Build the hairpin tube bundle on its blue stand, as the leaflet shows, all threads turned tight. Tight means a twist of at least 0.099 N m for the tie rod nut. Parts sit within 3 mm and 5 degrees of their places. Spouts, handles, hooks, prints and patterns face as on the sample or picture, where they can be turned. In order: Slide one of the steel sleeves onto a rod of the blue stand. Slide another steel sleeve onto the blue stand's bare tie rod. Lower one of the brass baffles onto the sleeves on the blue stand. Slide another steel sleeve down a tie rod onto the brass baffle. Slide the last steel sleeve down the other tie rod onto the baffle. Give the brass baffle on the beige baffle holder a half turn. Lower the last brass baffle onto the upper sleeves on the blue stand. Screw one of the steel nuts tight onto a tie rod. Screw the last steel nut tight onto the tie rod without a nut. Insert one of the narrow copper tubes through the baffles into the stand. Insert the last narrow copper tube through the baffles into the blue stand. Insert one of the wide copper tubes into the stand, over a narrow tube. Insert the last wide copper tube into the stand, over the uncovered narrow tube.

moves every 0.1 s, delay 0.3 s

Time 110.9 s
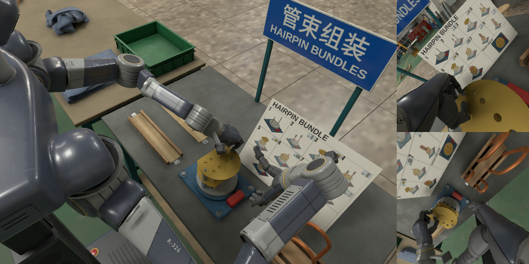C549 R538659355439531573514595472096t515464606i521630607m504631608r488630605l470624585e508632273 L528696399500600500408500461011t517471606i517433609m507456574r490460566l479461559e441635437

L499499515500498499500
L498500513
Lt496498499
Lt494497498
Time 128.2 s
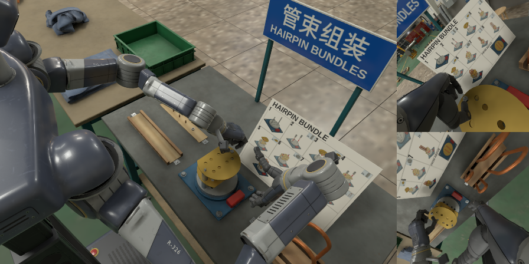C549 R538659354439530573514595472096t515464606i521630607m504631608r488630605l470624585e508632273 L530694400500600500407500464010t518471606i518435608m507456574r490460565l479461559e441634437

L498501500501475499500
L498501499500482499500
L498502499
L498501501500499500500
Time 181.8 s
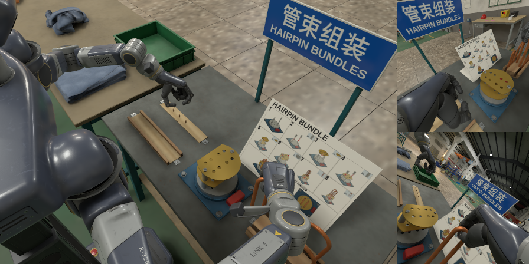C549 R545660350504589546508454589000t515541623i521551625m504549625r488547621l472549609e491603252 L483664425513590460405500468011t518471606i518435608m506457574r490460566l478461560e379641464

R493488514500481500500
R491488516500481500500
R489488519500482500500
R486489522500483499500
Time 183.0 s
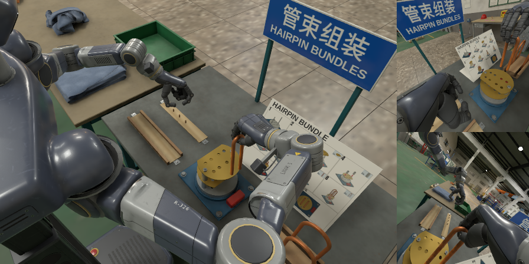C549 R526650379474589537448455572000t515541623i521550625m504549625r488547621l472549609e516600279 L483664425513590460405500468011t518471606i518435608m506457574r490460566l478461560e379641464

R482501521
R486501516501499500500
R490501510
R494500506
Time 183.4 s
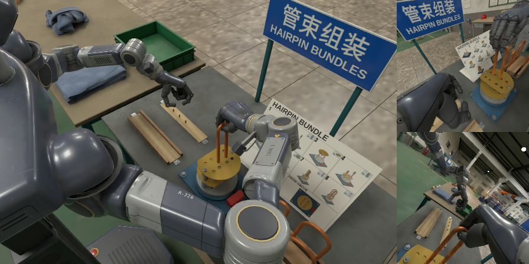C549 R516651391473589536446455571000t515541623i521550625m504549625r488547621l472549609e519600286 L482664425513590460405500468011t518471606i518435608m506457574r490460566l478461560e379641464

hold
R498499500
Rm500499499
hold
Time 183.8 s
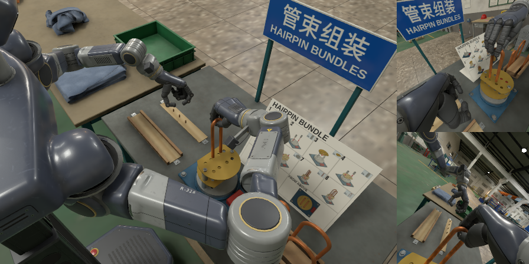C549 R513652396472589536446454571000t515541623i521550625m504549625r488547621l472549609e521601290 L482664425513590460405500468011t518471606i518435608m506457574r490460566l478461560e379641464

hold
hold
R498500499
R497501499
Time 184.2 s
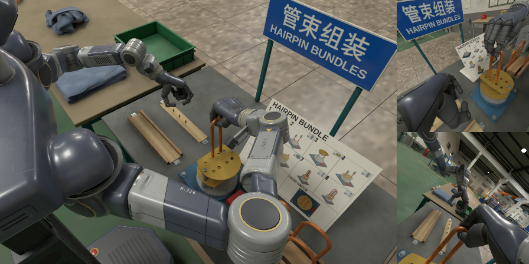C549 R513652396473589537446454571000t515541623i521550625m504549625r488547621l472549609e521601290 L482664425513590460405500468011t518471606i518435608m506457574r490460566l478461560e379641464

R497501498
R497502498
R497502499500499500500
R497502499
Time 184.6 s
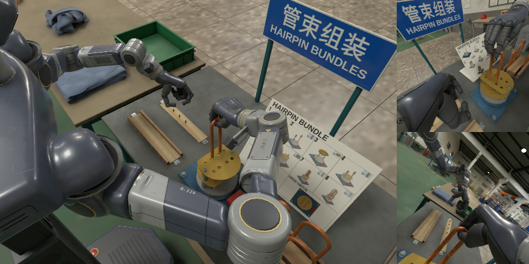C549 R512652396473589537446454571000t515541623i521550625m504549625r488547621l472549609e521601290 L482664425513590460405500468011t518471606i518435608m506457574r490460566l478461560e379641464

R497501499
R497500499
R498500499
hold
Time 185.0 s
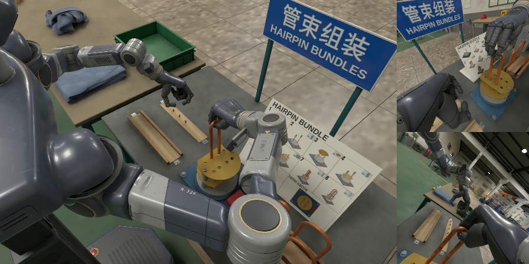C549 R512654396472589536445454570000t515541623i521550625m504549625r488547621l472549609e521602290 L482664425513590460405500468011t518471606i518435608m506457574r490460566l478461560e379641464

hold
hold
hold
hold
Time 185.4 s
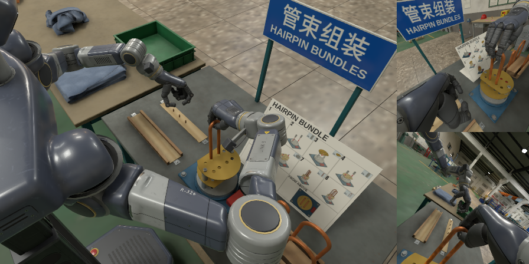C549 R511654395472589536445454570000t515541623i521550625m504549625r488547621l472549609e521602289 L482664425513590460405500468011t518471606i518435608m506457574r490460566l478461560e379641464

R498499499
R498500498
R499501498
R499502499500499499500
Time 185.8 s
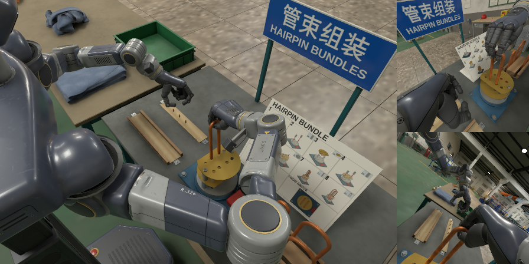C549 R511654395472589536445454570000t515541623i521550625m504549625r488547621l472549609e521602289 L482664425513590460405500468011t518471606i518435608m506457574r490460566l478461560e379641464

R499502499
R499503499
R499503499
R499502499m500499500
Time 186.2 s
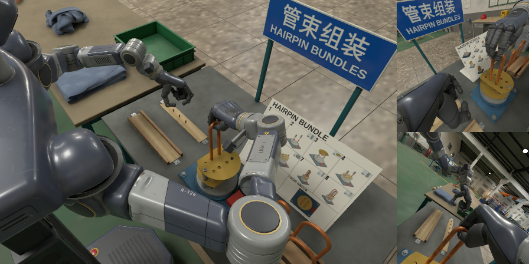C549 R511655395472589536445455570000t515541623i521550625m504549625r488547621l472549609e521603289 L482664425513590460405500468011t518471606i518435608m506457574r490460566l478461560e379641464

R498501499i499493497
hold
hold
hold
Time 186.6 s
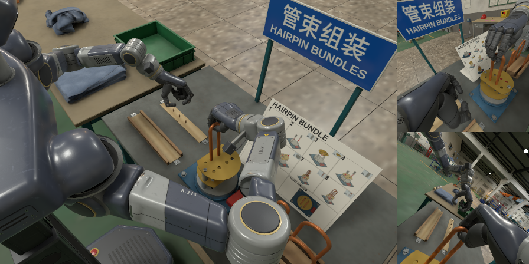C549 R511656395472589536444455570000t515541623i521550625m504550625r488547621l472549609e521603289 L482664425513590460405500468011t518471606i518435608m506457574r490460566l478461560e379641464

hold
R501504499500500502500
R503510498501500503500
R504513497501500503500
R504514497501500503500m501498498
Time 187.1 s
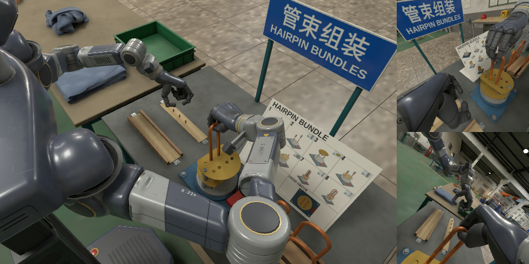C549 R511657395472589536445454570000t515541623i521550625m504550625r488547621l472549609e521604289 L482664425513590460405500468011t518471606i518435608m506457574r490460566l478461560e379641464

R503517498501500503500
R501520499
R500521499
R499521499
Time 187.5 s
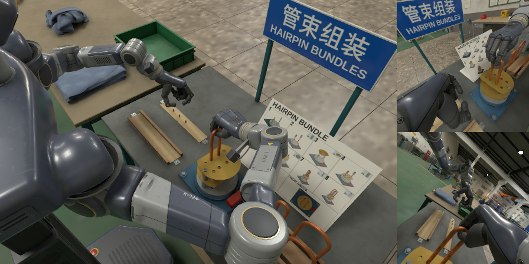C549 R513663394467587538447450569000t515541623i521550625m504549625r488547621l472549609e521609290 L483664425513590460405500468011t518471606i518435608m506457574r490460566l478461560e379641464

R498521499500500500500
R499521499
R499519500
R499516500
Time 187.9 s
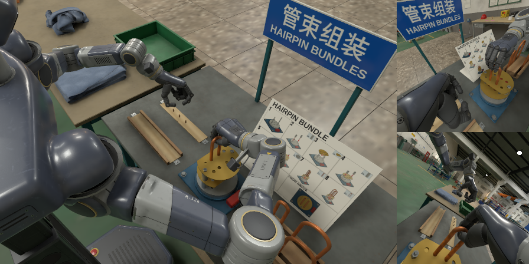C549 R514673394467586538448450569000t515541623i521550625m505549624r488547621l472549609e521616291 L482664425513590460405500468011t518471606i518435608m506457574r490460566l478461560e379641464

R499514499
R499513499
R499511499
R498508499
